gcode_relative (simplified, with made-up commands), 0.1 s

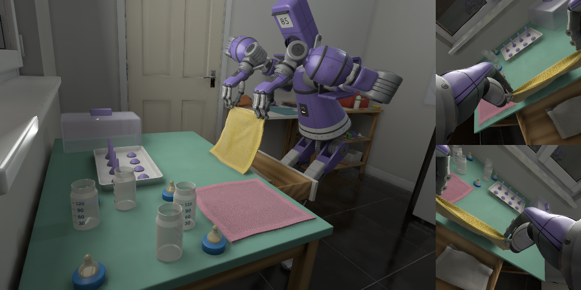R 531 97 986, -7 0 -100, 100 1 -7, 1, tips 17 43 122, 21 60 125, 3 59 125, -13 54 122. L 530 289 986, -7 0 -100, -100 -1 7, 1, tips 16 -43 122, 20 -60 126, 5 -57 125, -12 -52 122. Base. Camera 1076 985 1142, -46 -84 -30, -89 46 7

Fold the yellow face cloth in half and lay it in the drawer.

T1 G91 G1 X-11.1 Y-0.2 Z-0.2 A0.1 B0.3 C0.0 S0.0
T2 G91 G1 X-10.5 Y-0.5 Z-0.2 A0.1 B0.3 C0.0 S0.0
